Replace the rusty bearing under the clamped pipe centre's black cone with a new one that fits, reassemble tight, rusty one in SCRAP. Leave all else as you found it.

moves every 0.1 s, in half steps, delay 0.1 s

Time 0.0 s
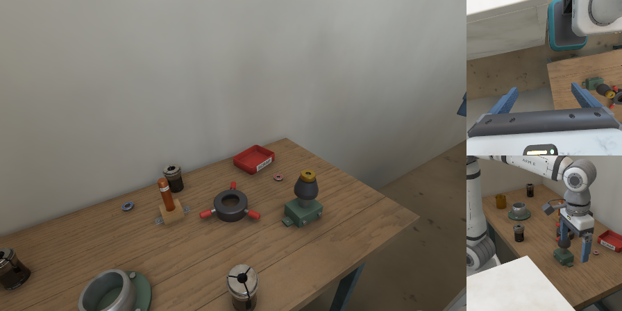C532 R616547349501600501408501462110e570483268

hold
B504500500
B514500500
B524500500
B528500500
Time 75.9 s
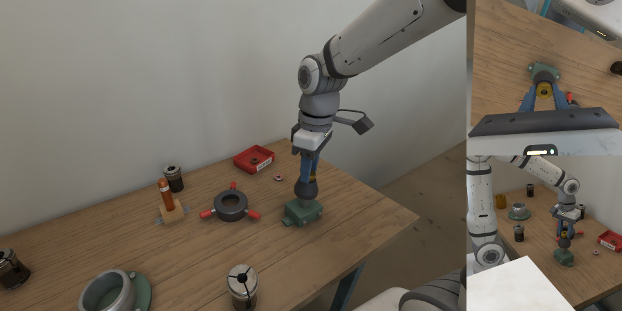C532 R539586353500600500424500435033e563482276

R500500502500614498500
R500500502500614498500
R500500502500614498500
R500500502500614498500
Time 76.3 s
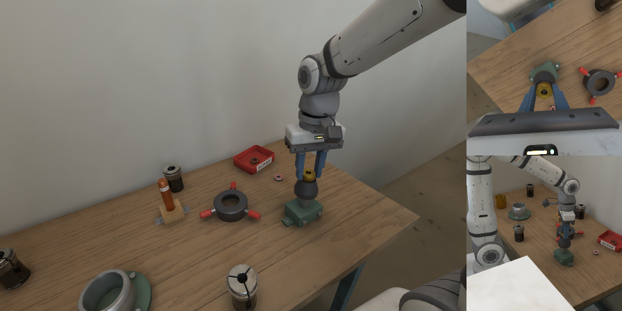C532 R539586353500600500401500512033e563482276

R500500502500614498500
R500500502500614498500
R500500502500614498500
R500500502500614498500
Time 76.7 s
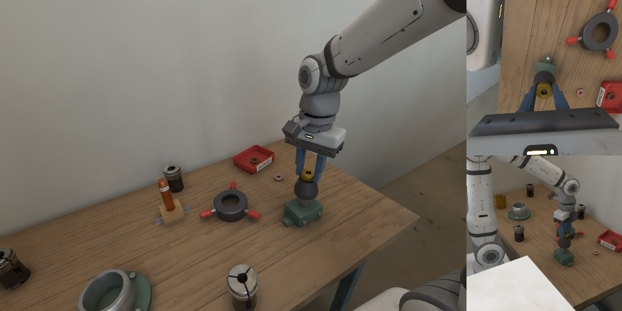C532 R539586353499600500441499581033e563482276

R500500502500614498500
R500500500498614498500
R500500500498614498500
R500500500498614498500
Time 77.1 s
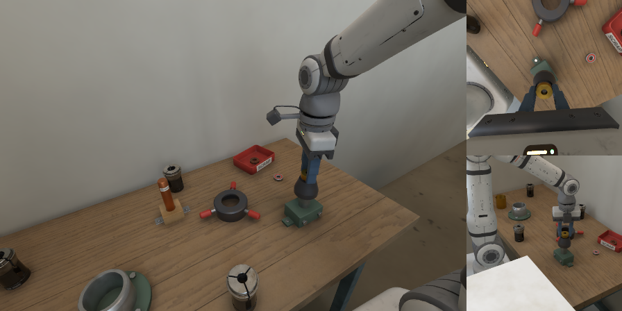C532 R539586354500600501520500598033e563482276

R500500500498614498500
R500500500500608498500
R500500500500568500500
R500500500500526500500
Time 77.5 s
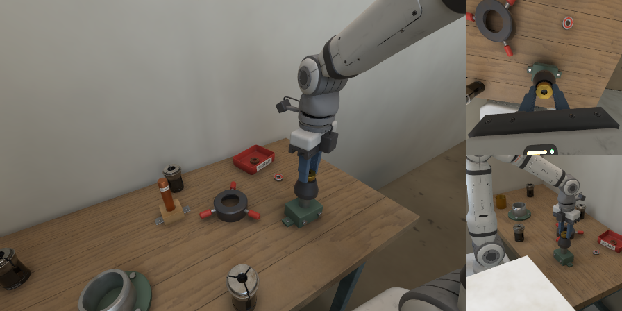C532 R539586354500600500583500556033e563482276

hold
hold
R500500500500498500510
R500500500500490500508
R500500500500452500500
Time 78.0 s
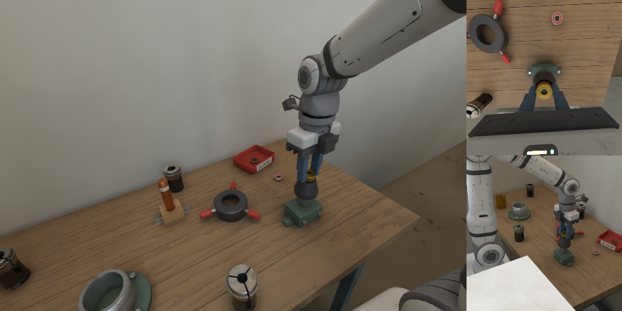C532 R539586354500600500585500553034e563482276

R500500500500410500500
R500500500500390500500
R500500500500386500500
R500498500498386502500
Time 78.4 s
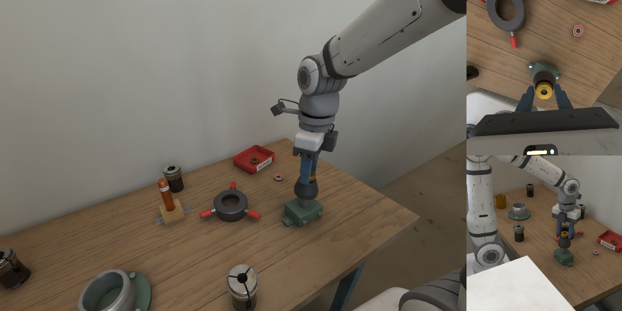C532 R539586354500600500537499593041e563482276

R500498500498386502500
R500500500500386500500
R500500500500386500500
R500500500500386502500
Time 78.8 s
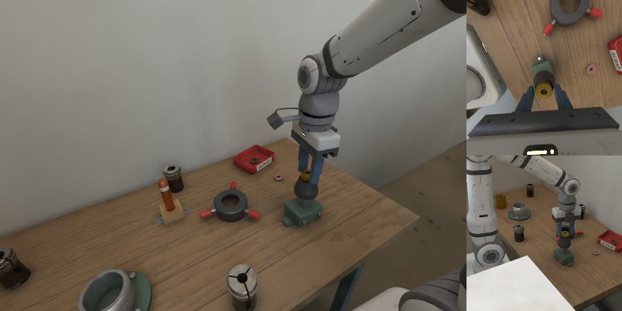C532 R539586354501600500457500590041e563482276

R500500500500386502500
R500500500500386500500
R500500500500386500500
R500500500500388500500
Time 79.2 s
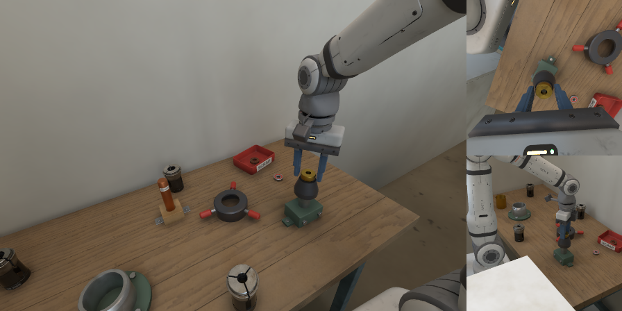C532 R539586354500600500404500529041e563482276

R500500500500388502500
R500500500498386500500
R500500500498386500500
R500498500500386500500
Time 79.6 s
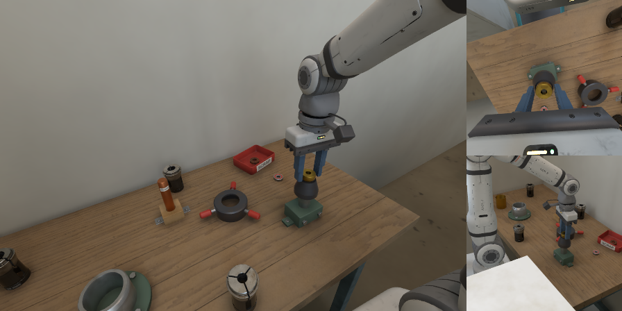C532 R539586354500600500414500449041e563482277

R500498500500386502500
R500500500500386502500
R500500500500386502500
R502500500500386500500
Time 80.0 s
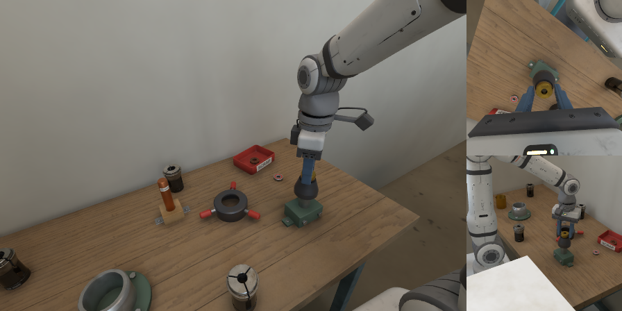C532 R538586354500600500479500402041e563482276

R502500500500386500500
R500500500500386500500
R500500500500386502500
R500500500500386502500
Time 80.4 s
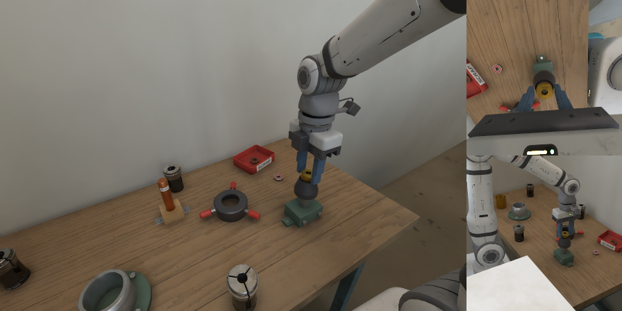C532 R539586354500600500558500418041e563482276

R500500500500386502500
R500500500500386500500
R500498500500394500460
R500500500500434500500
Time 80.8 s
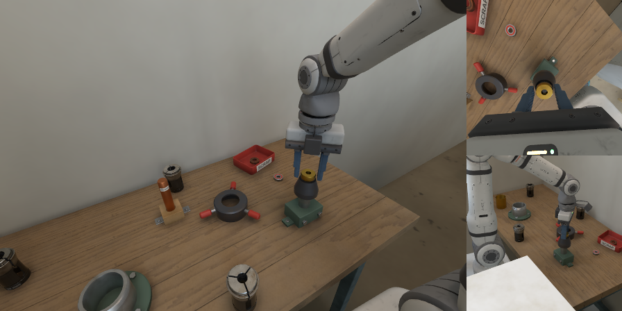C532 R539586354500600500599500487041e563482276

R500500500500486500500
R500500500500544500500
R500500500500588500500
R500500500500610500500
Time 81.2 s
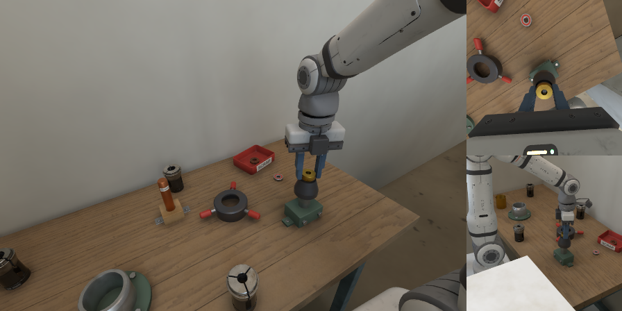C532 R539586354500600500599500484033e563482276

R500500500500614500500
R500500500500614498500
R498500500500614498500
R498500500500614498500
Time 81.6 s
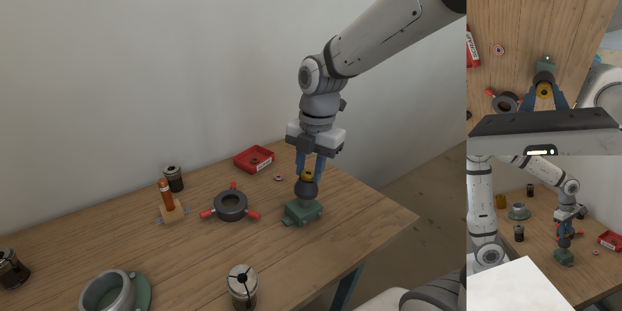C532 R539586354500600500555500417033e563482276

R498500500500614498500
R498500500500614498500
R498500500500614498500
R498500500500614500500
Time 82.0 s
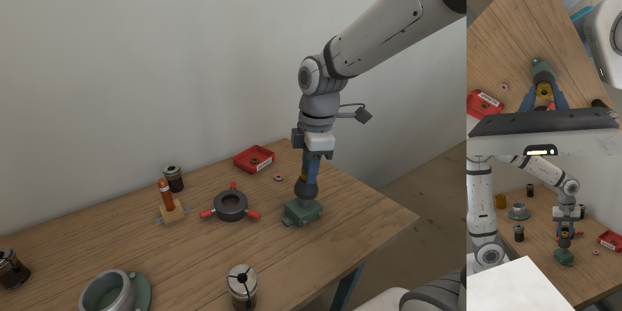C532 R539586353500600500476500403033e563482276

R498500502500614500500
R498500502500614500500
R498500502500614500500
R498500502500614498500
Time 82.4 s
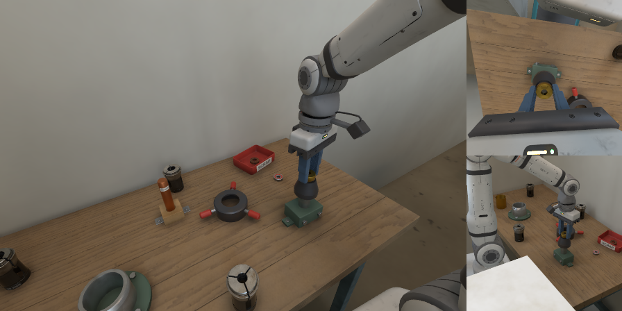C532 R539586353500600500412500452033e563482276

R500500502500614498500
R500500502500614498500
R500500502500614498500
R500500502500614498500
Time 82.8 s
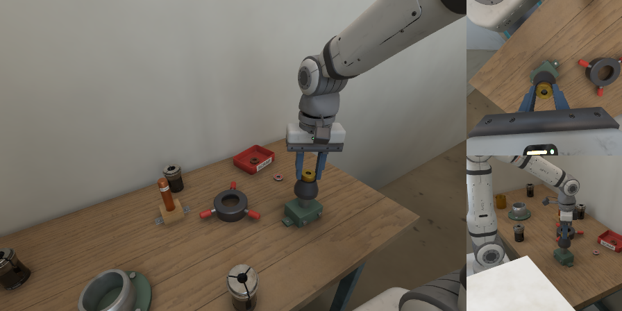C532 R539586353500600500405500532033e563482276

R500500502500614498500
R500500502500614498500
R500500502500614496500
R500500502500614496500
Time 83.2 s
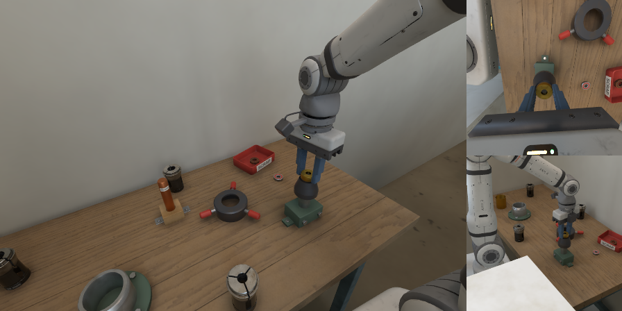C532 R538586353499600500459499591033e563482276

R500500502498614498500
R500500500500614500500
R500500500500614500500
R500500500500614498500
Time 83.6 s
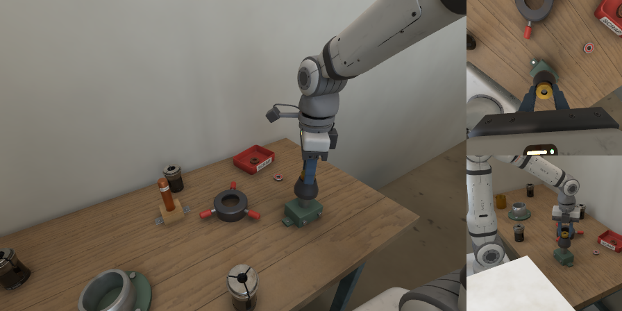C532 R539586354500600501540500592033e563482276

R500500500500608498500
R500500500500568500500
R500498500500526500500
hold
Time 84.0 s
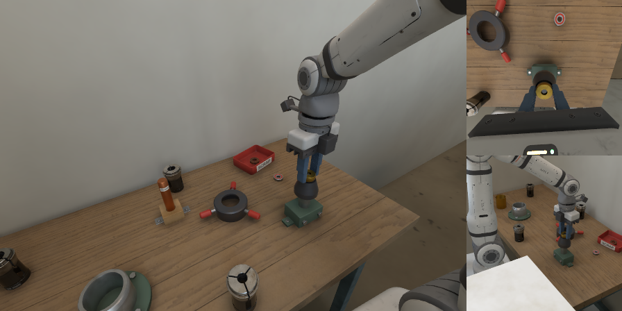C532 R539586354500600500585500552033e563482276

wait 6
R500496500500498500510
R500496500500490500508
R500496500500452500500
R500498500500412500500
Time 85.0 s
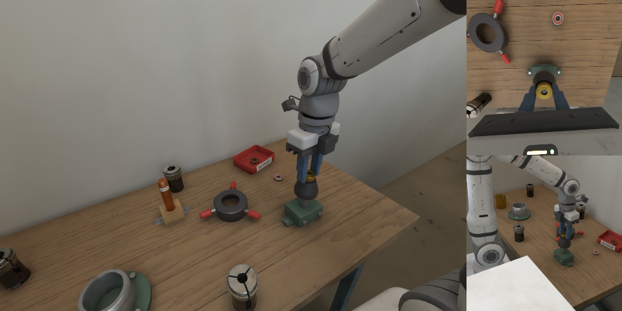C532 R539586354500600500582500557041e563482276

R500500500500392500500
R500500500498388500500
R500500498498388500500
R500502500500388502500
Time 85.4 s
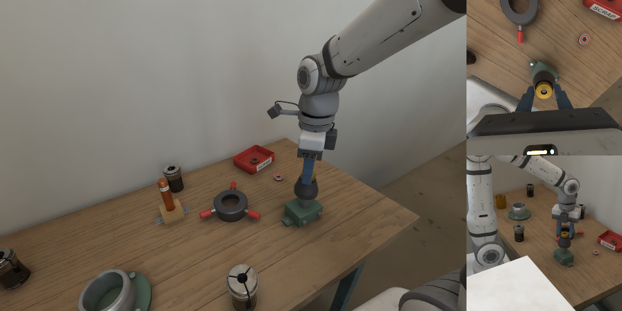C532 R539586354501600500518500598041e563482276

R500500500500388502500
R502500500500388502500
R500500500500388500500
R500500500500396500460
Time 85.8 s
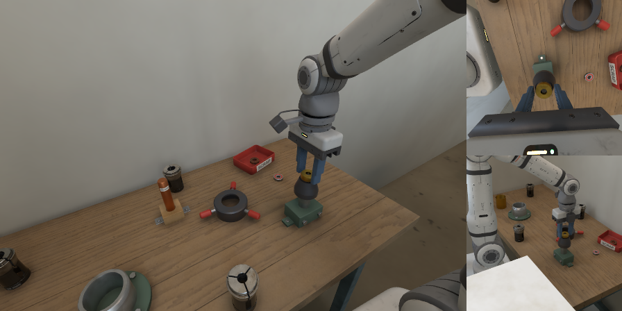C532 R539586354500600500441500581041e563482276

R500498500500436500500
R500500500500484500500
R500500500500534500500
R498500500500570500500
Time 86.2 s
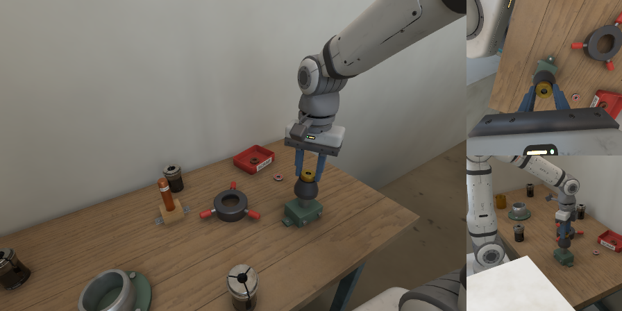C532 R539586354500600500417500556033e563482276

R498500500500588500500
R498500500500592500500
R498500500500592500500
R498500500500592500500
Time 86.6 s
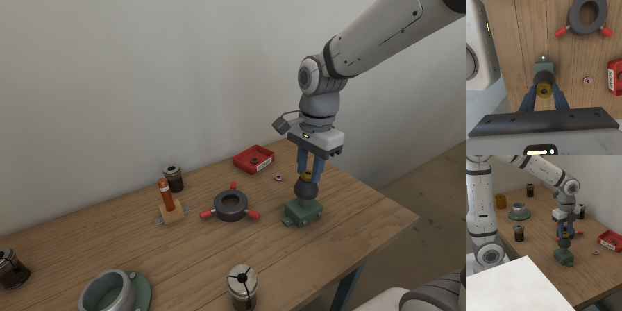C532 R539586354500600500465500594033e563482276

R498500500500590500500
R498500500500590498500
R498500500500590498500
R498500500500588500500
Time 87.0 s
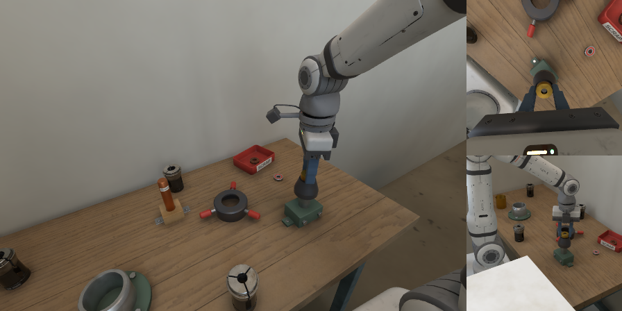C532 R539586353501600500528500596033e563482276

R498500502500580500500
R498500502500570500500
R500500500500556500500
R502500500500546500500
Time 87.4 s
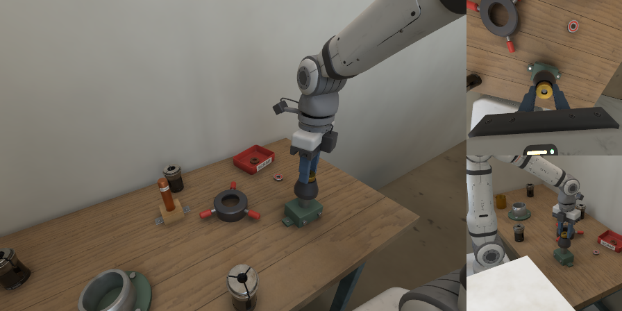C532 R538586354500600500573500569034e563482276

R500500500500532500500
R500500500500522500500
R500500500
hold
